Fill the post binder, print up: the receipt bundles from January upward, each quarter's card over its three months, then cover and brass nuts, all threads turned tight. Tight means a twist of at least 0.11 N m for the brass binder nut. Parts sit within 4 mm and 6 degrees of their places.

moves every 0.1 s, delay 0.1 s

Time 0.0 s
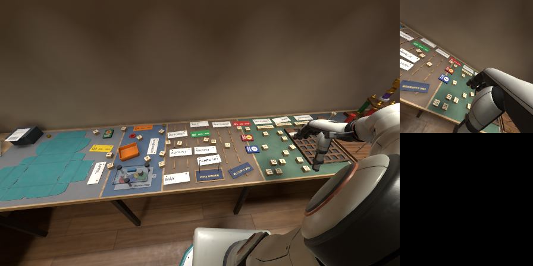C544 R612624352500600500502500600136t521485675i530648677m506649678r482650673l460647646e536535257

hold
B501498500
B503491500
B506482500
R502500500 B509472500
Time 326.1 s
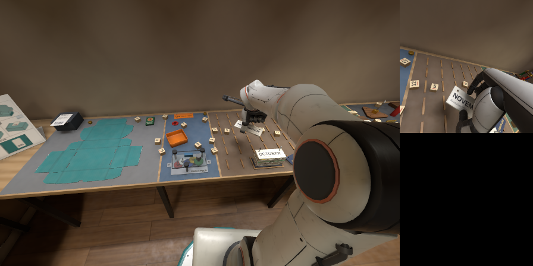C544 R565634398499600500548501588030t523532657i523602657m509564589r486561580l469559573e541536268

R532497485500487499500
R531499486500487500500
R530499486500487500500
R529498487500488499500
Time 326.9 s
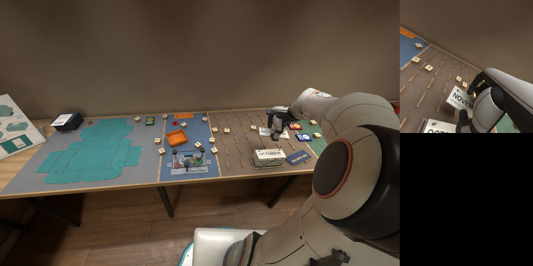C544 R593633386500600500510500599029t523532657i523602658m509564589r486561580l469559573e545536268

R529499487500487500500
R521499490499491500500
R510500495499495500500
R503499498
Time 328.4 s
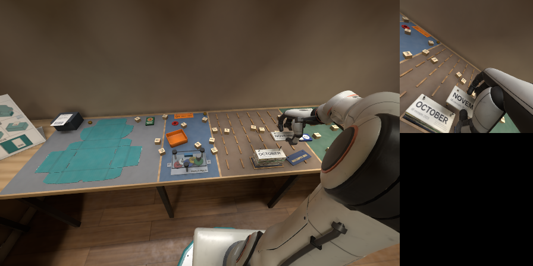C544 R604633381500600500492500600029t523532657i523602658m509564589r486561580l469559573e550537272

R495505495500499499500
R489510490
R483515485500499499500
R481517483500499499500
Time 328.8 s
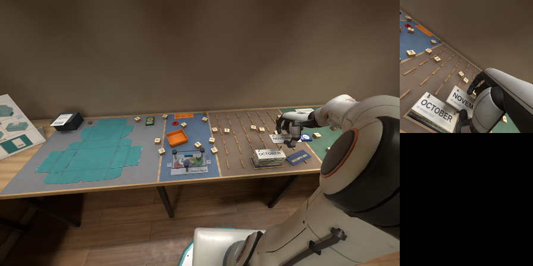C544 R600637378501600500491500600029t523532657i523602658m509564589r486561580l469559573e547536269

R481515484500499499500
R484510486
R487506488
R489504490
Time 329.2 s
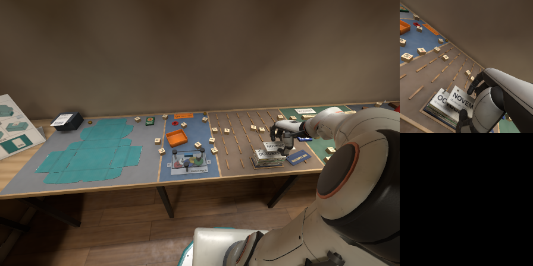C544 R593642372502600500490500600029t523532657i523602658m509564589r486561580l469559573e543535263

R494502494
R498500498
hold
hold
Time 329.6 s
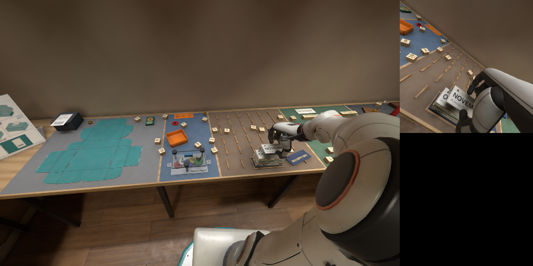C544 R591643370502600500490500600029t523532657i523602658m509564589r486561580l469559573e542535262

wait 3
R499499499
R497499498
R495500498
R494500498
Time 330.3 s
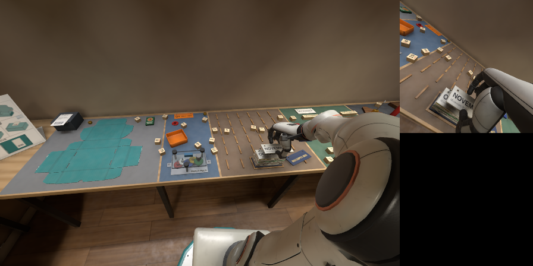C544 R590643370502600500490500600029t523532657i523602658m509564589r486561580l469559573e541535261

R494499499
R494499498
R494500498
R494500498
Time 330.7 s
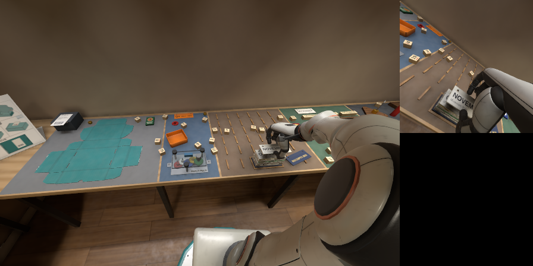C544 R588643369502600500490500600029t523532657i523602658m509564589r486561580l469559573e540535260

R496500499
R498501500
R500503501
R501504502
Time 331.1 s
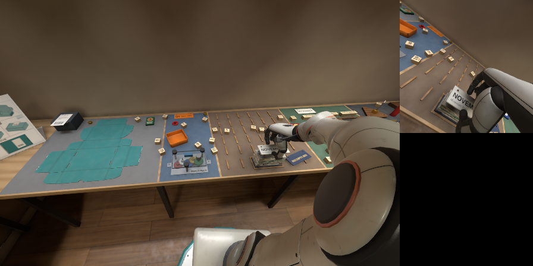C544 R586644369502600500490500600029t523532657i523602658m509564589r486561580l469559573e540535260

R501504502
R500504500
R500504499501500499500
R500503499
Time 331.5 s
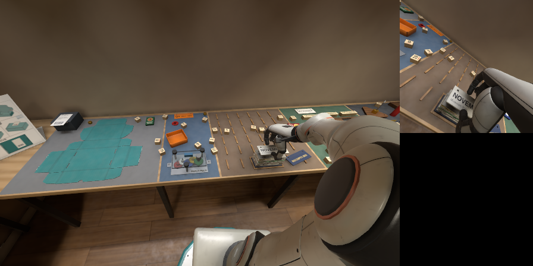C544 R586646370502600500490500600029t523532657i523602658m509564589r486561580l469559573e540535261

R500502499
hold
hold
hold
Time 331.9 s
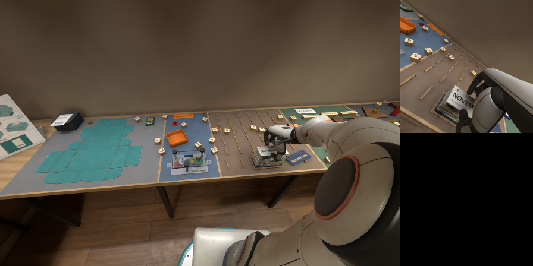C544 R586647369503600501490500600029t523532657i523602658m509564589r486561580l469559573e540535261

R499501500
R499503500
R500505500
R500505500
R500504500
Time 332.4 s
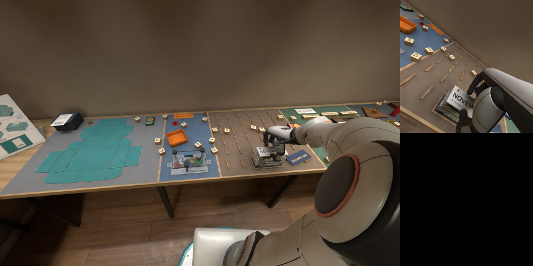C544 R586648370503600500490500600029t523532657i523602658m509564589r486561580l469559573e541535262

hold
hold
hold
R500502499500501500500
R500505499
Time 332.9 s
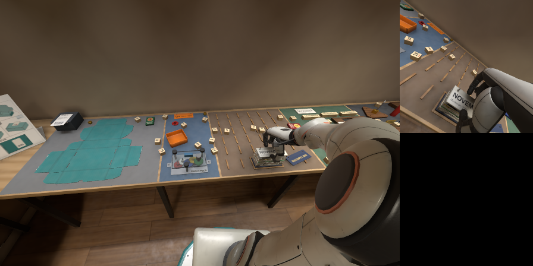C544 R586650370503600500491500600029t523532657i523602658m509564589r486561580l469559573e541535262

R500505500
R500504500
hold
R500501499
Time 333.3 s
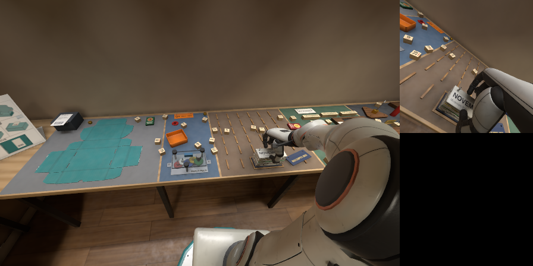C544 R586652370503600500491500600029t523532657i523602658m509564589r486561580l469559573e542535263

hold
hold
R500499500t500506498i501494498
R500498500t500502499i500498499
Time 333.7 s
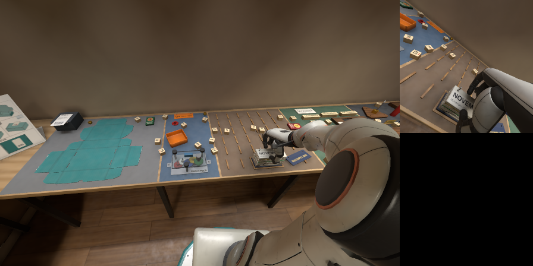C544 R586652370503600500491500600029t523532657i523602658m509564589r486561580l469559573e542535263

Rt500499501i500500501
R500497500t499499503i499502503
R500496500t498498505i499503505
R500493499t496497505m500499505r500499502l500499502
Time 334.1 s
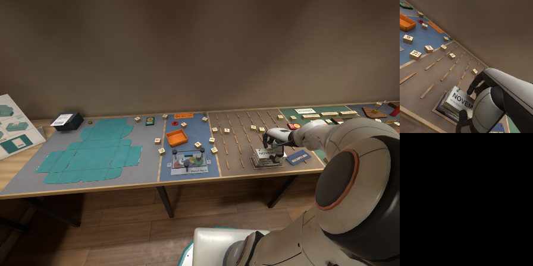C544 R586651370503600500491500600032t522531660i523604661m509564589r486561580l469559573e542535262

R500486499499500501500t497499501m500499508r500500505l501497507
R500478500499500502500t498499501m500500508r500499507l501498505
R501476500500500502500t500499500m500500509r500499504l502497505
R501480500500500502500t502498500m500499507r500496506l501498504
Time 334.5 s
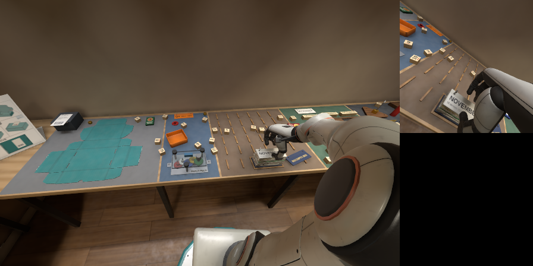C544 R586643370501600500491500600034t519529662i522605663m509563599r486560586l469556579e540535260

R501488500m500499506r500497505l501498504
R500496500r500498505
Rr500500503l500500502
Rm500500501r500500503l500501502
